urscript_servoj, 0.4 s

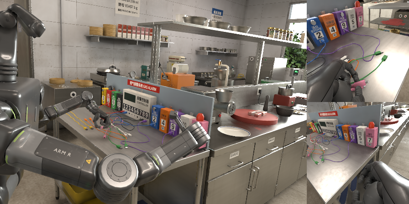R joints 73 16 -53 56 100 -72 -3, 576 13 133, -48 47 -74, 71 71 -1, 10, tips 18 29 106, 17 65 108, 7 43 74, -10 40 66, -21 40 59. L joints -9 53 43 84 91 -87 -19, 343 539 52, -5 -49 -87, -100 8 1, 0, tips 18 -35 106, 20 -57 107, 6 -43 64, -10 -41 57, -21 -40 52. Torso joints 248. Base. Camera 278 -817 526, 26 94 -21, 97 -25 6
servoj([1.2762, 0.2765, -0.9292, 0.9847, 1.7479, -1.2541, -0.0510]) # right
rq_move(229) # right
set_thumb([0.018, 0.029, 0.106]) # right
set_index([0.017, 0.065, 0.108]) # right
set_middle([0.007, 0.043, 0.074]) # right
set_ring([-0.010, 0.040, 0.066]) # right
set_little([-0.021, 0.040, 0.059]) # right
servoj([-0.1566, 0.9267, 0.7426, 1.4741, 1.5938, -1.5265, -0.3352]) # left
rq_move(254) # left
set_thumb([0.018, -0.035, 0.106]) # left
set_index([0.020, -0.057, 0.107]) # left
set_middle([0.006, -0.043, 0.064]) # left
set_ring([-0.010, -0.041, 0.057]) # left
set_little([-0.021, -0.040, 0.052]) # left
set_torso([0.248])
set_base([0.000, 0.000, 0.0000])

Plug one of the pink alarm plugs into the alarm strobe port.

rq_move(228) # right
set_thumb([0.017, 0.029, 0.107]) # right
servoj([-0.1940, 0.8424, 0.7235, 1.7410, 1.2568, -1.2813, 0.2451]) # left
rq_move(255) # left
set_thumb([0.019, -0.043, 0.102]) # left
set_index([0.020, -0.050, 0.103]) # left
set_middle([0.006, -0.045, 0.063]) # left
set_ring([-0.011, -0.042, 0.057]) # left
set_little([-0.021, -0.041, 0.051]) # left
set_base([0.000, 0.000, -0.0001])
